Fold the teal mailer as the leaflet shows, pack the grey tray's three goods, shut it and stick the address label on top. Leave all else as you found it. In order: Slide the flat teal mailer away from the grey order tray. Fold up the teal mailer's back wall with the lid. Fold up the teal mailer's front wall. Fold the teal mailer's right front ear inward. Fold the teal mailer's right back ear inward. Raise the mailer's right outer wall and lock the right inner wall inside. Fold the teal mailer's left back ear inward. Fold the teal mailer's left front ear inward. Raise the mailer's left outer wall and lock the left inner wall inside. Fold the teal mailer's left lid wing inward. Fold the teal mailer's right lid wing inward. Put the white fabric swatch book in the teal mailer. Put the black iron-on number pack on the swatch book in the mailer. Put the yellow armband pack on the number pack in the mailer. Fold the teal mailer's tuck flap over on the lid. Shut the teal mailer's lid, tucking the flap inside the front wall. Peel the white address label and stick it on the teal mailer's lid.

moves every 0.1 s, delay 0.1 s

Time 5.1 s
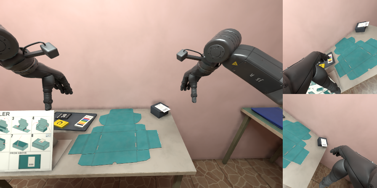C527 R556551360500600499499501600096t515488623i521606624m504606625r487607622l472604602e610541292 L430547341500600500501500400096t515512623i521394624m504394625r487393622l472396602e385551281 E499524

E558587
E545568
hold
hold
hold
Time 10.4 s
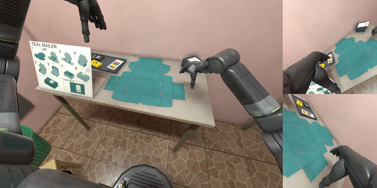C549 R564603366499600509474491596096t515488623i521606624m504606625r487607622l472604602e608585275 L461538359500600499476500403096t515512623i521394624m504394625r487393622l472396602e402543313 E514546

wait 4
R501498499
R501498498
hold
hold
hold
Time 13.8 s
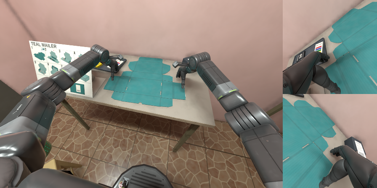C550 R566625386500599489498511599096t515488623i521606624m504606625r487607622l472604602e586580291 L455625406499599490487490401096t515512623i521394624m504394625r487393622l472396602e415575317 E514546

hold
hold
L501497498
hold
L501497498
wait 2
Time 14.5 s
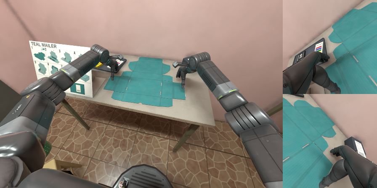C550 R566625386500599489498511599096t515488623i521606624m504606625r487607622l472604602e586580291 L455624406499599490487490401096t515512623i521394624m504394625r487393622l472396602e415575317 E514546

R501511500 L501512500
R501522501500499500500 L501524501
R501527500 L501529500
R500520496 L502521497500500501500e504506499
R505511484501501500500 L506511486e495503496
R510504472 L512504475
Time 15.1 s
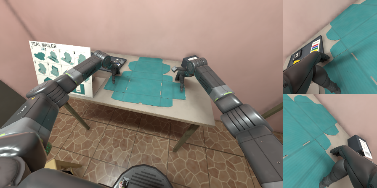C550 R566634386500599489497511599096t515488623i521606624m504606625r487607622l472604602e583583290 L456634406499599490487490401096t515512623i521394624m504394625r487394622l472396602e417578316 E514546

R513503464 L515502467499501500500
R514502462499501501500m500497501 L517502466m501503501
R513502462 L516502466498502500500m501504501
R513502462498502500500 L516502466
R513502462m500496501 L516502466m501505501
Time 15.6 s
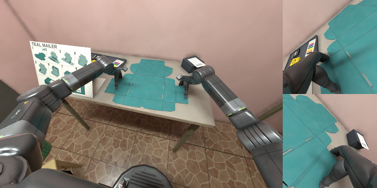C549 R570635373500600491498509600096t515488623i521606624m504608625r487607622l472604602e598592279 L462634394498600491486491401096t515512623i521394624m504391625r487393622l472396602e409580313 E514546

R513502462498502500500 L517502465498501500500
R514502462m499495501e526504472 L517502465498502500500m501505502
R514502462i500499500 L517502465m501505502
R513502462498501500500 L516502466
R513502461i500498501m500496501 L516502466498502501500i501501500m501505501
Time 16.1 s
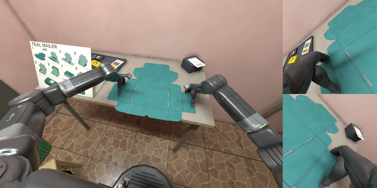C549 R576635357500600492500508600096t515488623i521606624m504607625r487607622l472604602e610595266 L469634380498600491484491402096t515512623i521394624m504392625r487393622l472396602e404582309 E514546

R513502461498502500500 L516502465m501505501e496501497
R513502462 L516503465498502500500i501501500m501505501
R512502462497502501500 L516502465
R512501464i501499500 L515501468498502500500i501501501
R510494478m500497501 L507494481
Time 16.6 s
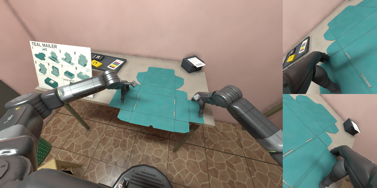C549 R582634340500600492503508600096t515488623i521605624m504606625r487607622l472604602e620596251 L476634365498600492482492402096t515512623i521395624m504393625r487393622l472396602e402583307 E514546

R507486494499499500500 L498487494498502500500
R508482505501495500500m500499500 L495482497500505500500
R511484507502490501500i500501500m500502499 L499482490501510499500i499499499m499498499
R515489506503485501500m500503499 L506485478503515499500m499496499
R518491505505482502500i499501500 L511486470504518498500
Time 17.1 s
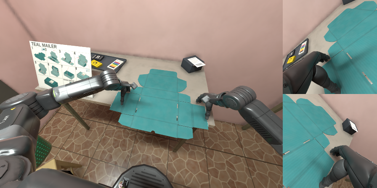C549 R586629336500600492497508600096t515488623i522605624m504604626r487607622l472604602e624592247 L477629359498600491475491404096t515512623i522396625m505397626r487393622l472396602e400581305 E514546

R519492506506481501500 L513488466504520498500i500499500
R520493507506481502500 L514489466504521498500
R518493509506481501500 L516493465504520497500
R518493510506482501500 L519497464504519497500e493498494
R518492510506481501500 L523503461504518496500e498503496
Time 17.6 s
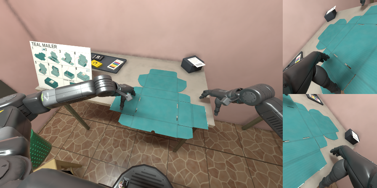C549 R595626340498600499468500595096t515488623i521606624m504606625r487607622l472604602e627588244 L483624345499600499446499416096t515512623i521394624m504394625r487393622l472396602e394579302 E514546

R517493509505482502500 L526506459505516495500
R511496506504488501500 L528510457505516494500
L528510458505515494500
L529510458504516494500
R499499499500500500500 L529510458504516494500
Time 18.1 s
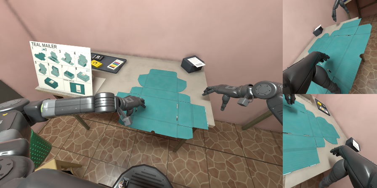C549 R601624344496600506447493585096t515488623i521606624m504606625r487607622l472604602e627587246 L495627326507600506426510434096t515512623i521394624m504394625r487393622l472396602e394583300 E514546

L530510458504516494500
L528510462504514495500
L519506474503510496500
L508502488
hold
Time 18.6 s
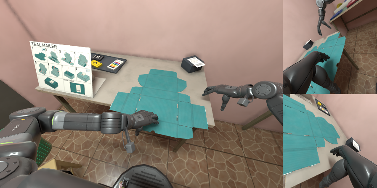C549 R601624344496600506447493585096t515488623i521606624m504606625r487607622l472604602e627587246 L508632309517598509414519453096t515512623i521394624m504394625r487393622l472396602e400593299 E514546

hold
hold
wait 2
R499499500 L498500501
L498501501
hold
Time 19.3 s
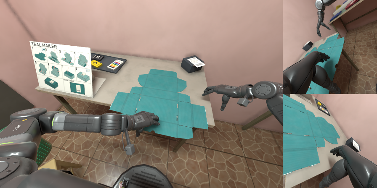C549 R601624344496600506447493585096t515488623i521606624m504606625r487607622l472604602e627587246 L509632308518598510413521455096t515512623i521394624m504394625r487393622l472396602e400593298 E514546

R499499499
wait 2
Rt503502501i500502499
Rt530521502i501506497m500507499r500502499
Rt555551491i503523487m500521496r499512496l498503498
Rt556578471i505532480m500532490r497520491l494509493
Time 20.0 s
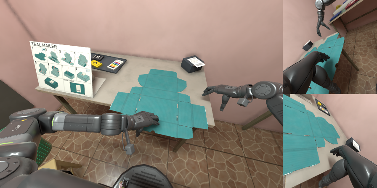C549 R601624344496600506447493585096t523492624i521606624m504608625r487607621l472604602e627587246 L509633309518598510413521454096t515512623i521394624m504394625r487393622l472396602e400593298 E514546

Rt522589454i505531477m500536480r496532480l490515487
Rt487571459i503517485m500525482r496525482l490518483
Rm501514487l493511488
Rt484515492i501505495r499506493
Rt492504499i501506493m500502498l499502497
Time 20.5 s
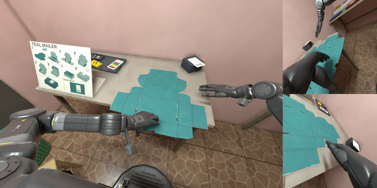C549 R601624344496600506447493585030t563599577i526637604m504651604r483642601l461621588e627587246 L509632308518598510413521454096t515512623i521394624m504394625r487393622l472396602e400593298 E514546

Rm500501499 Lt504498501i500498499
Rt498501500l500501499 Lt530479502i501488495m500493499r500498499
Rt500501499 Lt555449491i503479489m500482496r499488496l498497498
Lt555422471i505468477m500468488r497480491l494491493
Lt522411454i504477481m501463480r496468480l490485487
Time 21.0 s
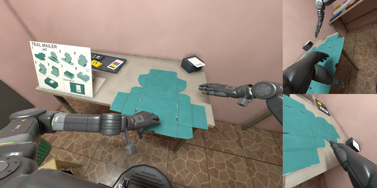C549 R601624344496600506447493585029t556604575i526641601m504653602r482645597l460623585e627587246 L509632309518598510413521454094t545493625i522383619m504386624r487390620l472395602e400593298 E514546

Rt501500500 Lt487429459r496475482l490482483
Li501494493m500486488l493488488
Rt501500500 Lt489489495m500498498r499499499l498497497
Rt499500500 Lt496502505i502502502m500521515r500508507l499500500
Lt493510513i503510509m500577519r503550521l502522515
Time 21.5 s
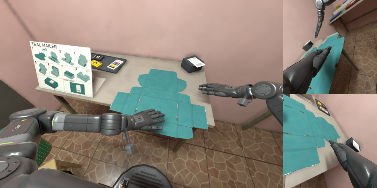C549 R601624344496600506447493585029t557603575i526641601m504653602r482645597l460623585e627587246 L509632308518598510413521454028t559399576i526362604m504349604r483358601l461378587e400593298 E514546

Rt499500500 Lt484516516i502522515m501606481r506593498l510563512
Lt475518512i502519512m501584444r507591458l517581480
Lt481513506i501513507m501536443r505552440l514559453
Lt489508503i500509504r502514459l509522455
Lt497503500m500499492r500501486l503501479
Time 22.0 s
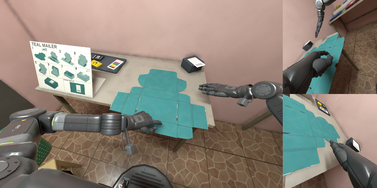C549 R601624344496600506447493585029t555604574i526641601m504653602r482645597l460623585e627587246 L509632308518598510413521454000t536418594i529384619m505461572r490462576l476462576e400593298 E514546

Lt500502501r500500494l500499494
R499503501501499501500 L499502500t500501500l500499498
R500511503503497502500 L499509500500499500500t500501500e500501499
R500520505506495504500 L498515501
R501523506507494505500 L499518501500499500500
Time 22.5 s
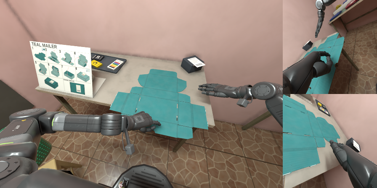C549 R601626345495600508446491584029t555604574i526641601m504653602r482645597l460623585e626588246 L509634309518598510414521454000t533422595i529390622m505460564r490463559l478462554e400594298 E514546

R500524507507494505500 L499518502503499500500
R500523508507495505500 L499517500508499498500
R499524508507495505500 L499516500513500497500
R499524508507495505500 L499517500515500496500
R499523508507494505500 L499516501516500496500
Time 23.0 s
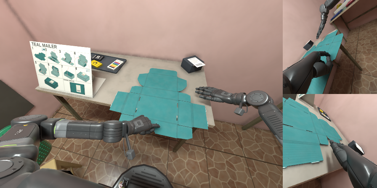C549 R600637349485597518440477577029t555604574i526641601m504653602r482645597l460623585e621596247 L509642310520596518415526455000t533422594i529390621m505460564r490463559l478462554e399598293 E514546

R499523508507494505500 L499516501515500496500
R493520513506495505500 L500513501513500497500
R480516524505496504500 L500508501
R468510534505497504500 L500503500
R462505538504498503500e473501536 Li500502500
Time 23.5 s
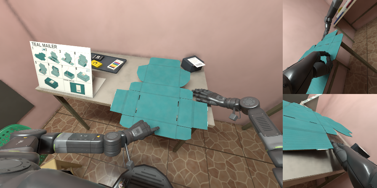C549 R597648355475593526436464568029t555604574i526641600m504653602r482645597l460623585e613602254 L509648311525589538416540462000t533422594i529389621m505460564r490463559l478462554e397605283 E514546

R462503536503499502500e474497535
R462501536
R462501535502499501500 Li500502501
R463500534 Li499503501
R469500528501499501500 L499496500497500501500
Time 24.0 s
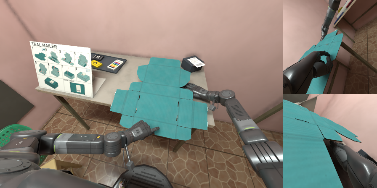C549 R581650371471591529436459565029t555604574i526641600m504653602r482645597l460623585e599601271 L509649311525589538416540462000t533422594i529389621m505460564r490463559l478462554e398605283 E514546

R481499516 L499487499491500502500
L500479499485499504500i500503501
L501475499483499505500
R501499499 L503476501484498504500i500499500
L505478506487495502500i500497500e510487524
